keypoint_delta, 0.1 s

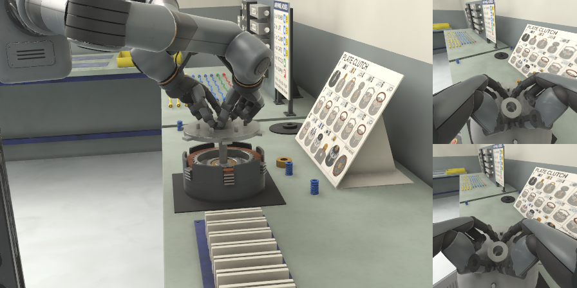R 12 321 1229, -52 82 22, 59 16 79, 21, tips 11 21 123, 26 72 125, 6 45 63, -14 42 56. L -13 322 1240, 53 81 -24, -19 -16 -97, 21, tips 10 -21 123, 26 -72 125, 6 -45 64, -14 -43 56. Base. Camera 493, -1 29 96, 100 4 0

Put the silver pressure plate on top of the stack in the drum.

R493504505507500511488496488t508528492i498470489m500500500r500501500 L504501500505500512500496483t509472492i498530489m500500500r500500500 B500500500
